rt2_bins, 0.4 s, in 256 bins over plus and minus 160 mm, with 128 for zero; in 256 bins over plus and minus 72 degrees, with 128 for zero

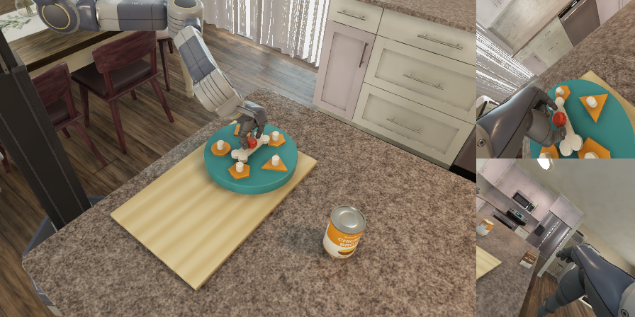R 484 -101 238, 65 17 -74, 72 19 67, 96, tips 15 -12 123, 21 106 124, 4 106 125, -13 107 122, -28 104 102. L 536 452 87, 0 0 -100, 21 -98 0, 24, tips 15 -20 124, 15 -74 126, 6 -43 74, -10 -40 66, -22 -39 59. Base. Camera 1063 -6 720, -55 43 -71, 62 79 0

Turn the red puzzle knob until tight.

0 128 128 128 128 128 128 0 128 128 128 128 128 128 128 128 128 128 128 128 128 128 128 128 127 127 128 128 144 193 128 128 128 128 128 128 128 128 128 128 128 128 128 128 128 128 128 128
